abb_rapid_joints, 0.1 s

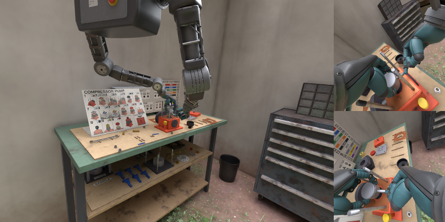R joints 3 15 -28 77 46 -33 52, 473 -51 122, -2 86 -52, 84 -27 -48, 0, tips 21 44 81, 17 47 124, 6 43 75, -10 40 67. L joints 24 19 -62 82 7 -46 38, 491 5 141, 3 0 -100, -89 45 -3, 40, tips 14 -19 124, 24 -73 126, 5 -74 125, -10 -43 56. Torso joints 700. Base. Camera -525 -546 425, 84 48 -24, 51 -86 6
T_ROB_R: MoveAbsJ [2.6,14.9,-28.0,76.5,46.5,-33.1,51.6], vmax, fine, tool0;
T_ROB_R: g_MoveTo 0.0;
T_ROB_R: Set_thumb [20.7,44.2,80.6];
T_ROB_R: Set_index [17.2,47.5,124.4];
T_ROB_R: Set_middle [6.3,43.2,74.7];
T_ROB_R: Set_ring [-9.8,39.9,66.5];
T_ROB_L: MoveAbsJ [24.1,19.0,-62.4,81.6,6.8,-45.5,37.6], vmax, fine, tool0;
T_ROB_L: g_MoveTo 39.7;
T_ROB_L: Set_thumb [14.4,-19.0,124.2];
T_ROB_L: Set_index [23.9,-73.2,125.6];
T_ROB_L: Set_middle [5.3,-74.2,125.0];
T_ROB_L: Set_ring [-10.3,-43.3,55.9];
Set_torso [699.5];
Set_base [0.0,0.0,0.0];

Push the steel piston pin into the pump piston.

T_ROB_R: MoveAbsJ [3.7,12.7,-28.6,75.3,45.6,-32.4,52.0], vmax, fine, tool0;
T_ROB_R: Set_thumb [20.7,44.3,80.6];
T_ROB_R: Set_index [17.2,48.6,124.5];
T_ROB_R: Set_middle [6.2,43.0,74.8];
T_ROB_R: Set_ring [-9.7,39.7,67.2];
T_ROB_L: MoveAbsJ [24.2,19.3,-62.4,81.7,7.2,-45.4,37.4], vmax, fine, tool0;
T_ROB_L: g_MoveTo 24.8;
T_ROB_L: Set_thumb [17.8,-39.7,119.4];
T_ROB_L: Set_index [22.5,-62.6,123.5];
T_ROB_L: Set_middle [5.7,-65.7,122.8];
T_ROB_L: Set_ring [-10.3,-43.3,56.0];
